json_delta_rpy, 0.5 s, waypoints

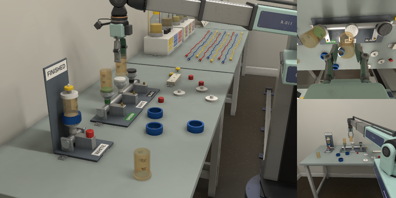R 352 -746 208, 0 1 -100, -100 1 0, 44. Base. Camera 1538 -229 560, -88 -30 -38, -32 95 0

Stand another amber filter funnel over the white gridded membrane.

{"arm": {"position": {"x": -20.0, "y": -15.5, "z": -15.9}, "rotation": {"roll": -0.2, "pitch": 0.2, "yaw": 0.0}, "grip": 0.41}, "base": {"forward": 0.7, "left": 0.0, "turn_left": 0.0}}
